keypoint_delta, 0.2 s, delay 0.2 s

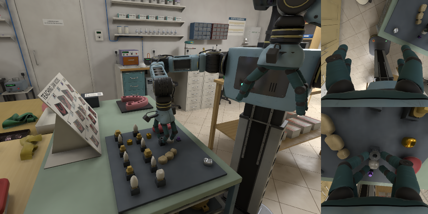R 22 376 602, 6 100 4, -53 0 85, 21, tips 19 -18 131, 19 20 131, -19 19 131, -19 -19 131. L 276 138 392, 0 100 0, -69 0 72, 112, tips 19 66 131, 19 -66 131, -19 -66 131, -19 66 131. Base. Camera 418, 0 37 93, 100 0 0

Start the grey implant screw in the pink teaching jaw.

R500499500491501514509501486t500508497i500487495m500488496r500511496 L500500500500500500500500500 B500500500
